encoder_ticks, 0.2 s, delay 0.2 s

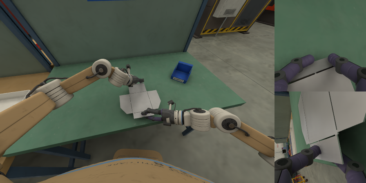R joints 28 43 -51 128 -37 -16 -128, 313 -22 42, 24 88 -41, -11 -40 -91, 0, tips 0 -7 145, 0 6 146. L joints 66 13 -64 88 -60 -49 -135, 541 24 44, 61 -33 -72, -7 -93 36, 21, tips 0 20 146, 0 -17 146. Torso joints 462. Base. Head 3 50. Camera 100 4 477, 64 3 -77, 5 -100 0
2364,2536,1467,3499,1626,1863,597,0,0,-7,145,0,6,146,2797,2198,1325,3046,1364,1488,509,21,0,20,146,0,-17,146,462,0,0,2048,2082,2616

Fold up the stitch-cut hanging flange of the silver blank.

2366,2535,1466,3501,1624,1859,599,0,0,7,138,0,-15,134,2799,2198,1416,2927,1287,1690,498,29,0,21,146,0,-25,148,462,0,0,2048,2082,2615
